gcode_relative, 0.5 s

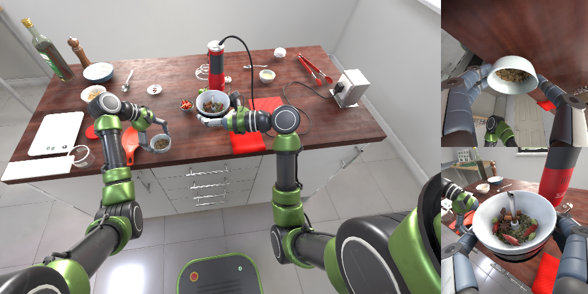R 571 -61 219, 80 49 -35, 53 -85 0, 99, tips 0 -58 145, 12 58 146, -12 58 147. L 589 153 51, -27 -33 -91, 77 -64 0, 65, tips 0 39 145, 12 -42 146, -12 -44 147. Base. Head -9 56. Camera 104 -11 696, 55 -8 -83, -15 -99 0

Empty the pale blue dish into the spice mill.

T1 G91 G1 X26.8 Y109.2 Z-34.9 A-0.1 B0.2 C8.8 S84.2
T1 M100 (thumb) 0.0 -0.3 -1.0
T1 M100 (index) 0.0 -1.2 0.0
T2 G91 G1 X71.7 Y36.3 Z72.0 A0.5 B-3.2 C-0.6 S50.7
